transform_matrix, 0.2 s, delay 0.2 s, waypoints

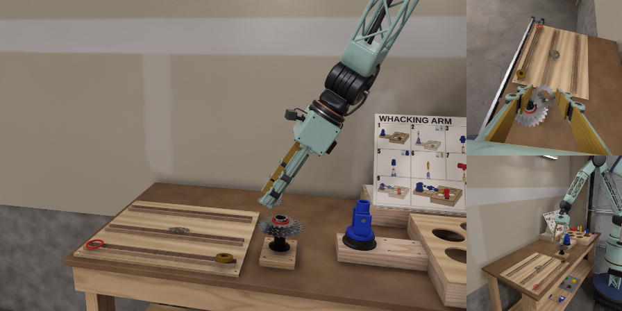R 458 598 155, -4 51 -86, 100 9 1, 65. Base. Camera -468 508 519, 94 19 -27, 20 -98 1
matrix: -0.085 0.996 -0.036 0.458 0.853 0.092 0.513 0.598 0.514 0.013 -0.857 0.155; gripper: 0.065
base: 0.000 0.000 0.000

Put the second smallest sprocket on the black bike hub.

matrix: -0.064 0.997 -0.039 0.423 0.863 0.075 0.500 0.566 0.501 -0.001 -0.865 0.129; gripper: 0.056
base: 0.000 -0.001 0.000
